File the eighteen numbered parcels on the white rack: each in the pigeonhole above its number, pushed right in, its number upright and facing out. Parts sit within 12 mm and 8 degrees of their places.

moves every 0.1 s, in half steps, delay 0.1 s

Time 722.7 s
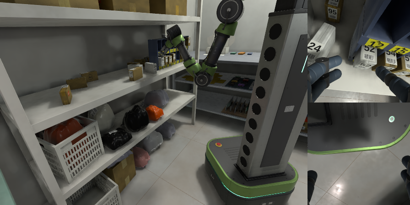C524 R713670479500600500488500599126t500425646i512574647m488574647e724558433 L520542562456572553558478578052t500535645i512466647m488466647e579575492

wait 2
L502498501
B499501500
B497505500
B493511500
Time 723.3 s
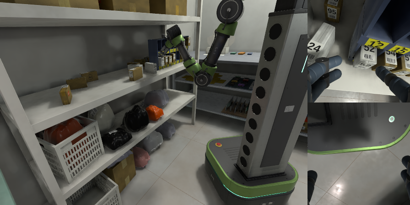C524 R713670479500600500488500599126t500425646i512574647m488574647e724558433 L520542562456572553558478578052t500535645i512466647m488466647e579575492

B490518500
B486525500
B482531500
B479536499
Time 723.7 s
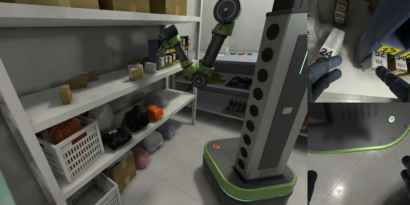C524 R707671475500600500488500599126t500425646i512574647m488574647e718558429 L515542558456572553558478578052t500535645i512466647m488466647e573575487

B476541499
B473546499
B470550500
B469554500
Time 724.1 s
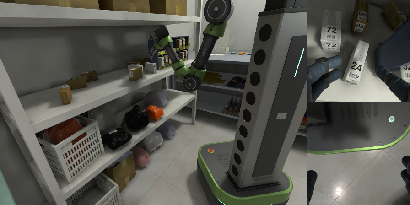C524 R689671461500600500489500599126t500425646i512574647m488574647e703558417 L497542545456572553559478578052t500535645i512466647m488466647e558575476

B467558500
B465561499
B463563499
B462565499
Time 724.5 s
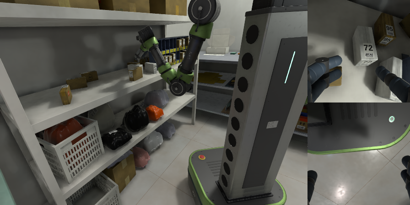C524 R667670445500600500489500599126t500425646i512574647m488574647e681558401 L475542528456572553559478578052t500535645i512466647m488466647e536575460

B461566500
B461567500
B461567500
B462566499
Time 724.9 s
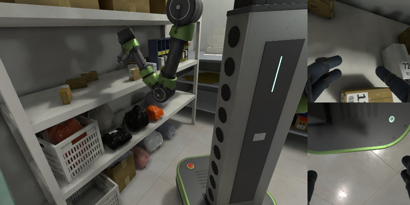C524 R642670426500600500489500599126t500425646i512574647m488574647e656558382 L450542509456572554559478578052t500535645i512466647m488466647e512575441

B462564499
B463563499
B465561500
B467557500
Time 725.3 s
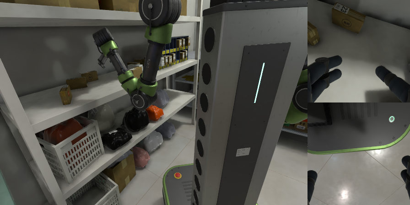C524 R620670409500600500489500599126t500425646i512574647m488574647e631558363 L428542494456572554559478578052t500535645i512466647m488466647e487575423

B469553500
B471549499
B474545499
B477540499
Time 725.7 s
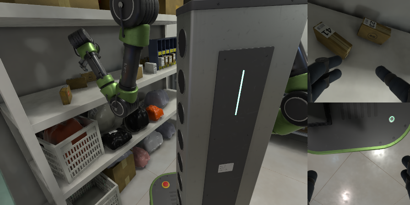C524 R597670392500600500489500599126t500425646i512574647m488574647e610558348 L405542477456572554559478578052t500535645i512466647m488466647e466575408

B480535500
B483530500
B486523500
B490517500
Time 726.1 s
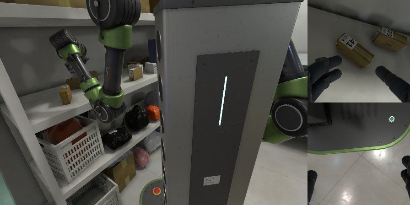C524 R584670383500600500489500599126t500425646i512574647m488574647e597558338 L392542467456572554559478578052t500535645i512466647m488466647e452575398

B494510500
B497505500
hold
hold
